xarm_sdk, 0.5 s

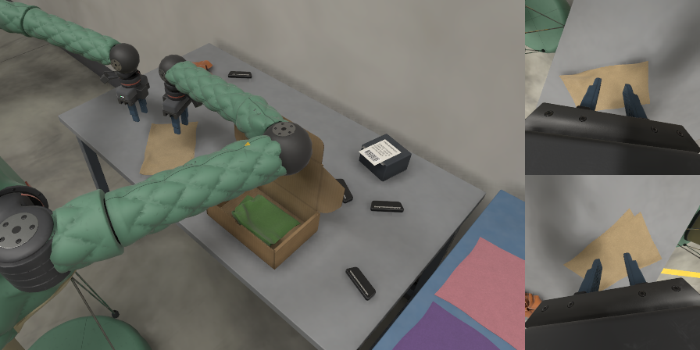R 656 70 131, -2 2 -100, -93 -38 1, 40. L 602 219 130, 2 -3 -100, 93 38 1, 40. Base. Camera 25 -889 1052, 51 48 -72, 69 -72 1
right.set_servo_cartesian([656.0, 70.0, 131.1, 179.5, 1.7, -67.9])
right.set_gripper_position(308)
left.set_servo_cartesian([602.0, 219.2, 130.0, 179.4, 1.8, 112.1])
left.set_gripper_position(306)
base.move(0.0, 0.0, 0.0)

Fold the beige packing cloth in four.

right.set_servo_cartesian([681.4, 81.8, 124.8, 179.9, 3.6, -49.3])
right.set_gripper_position(331)
left.set_servo_cartesian([591.3, 190.4, 123.6, 179.7, 3.5, 130.5])
left.set_gripper_position(329)
base.move(-0.1, 0.1, 0.0)
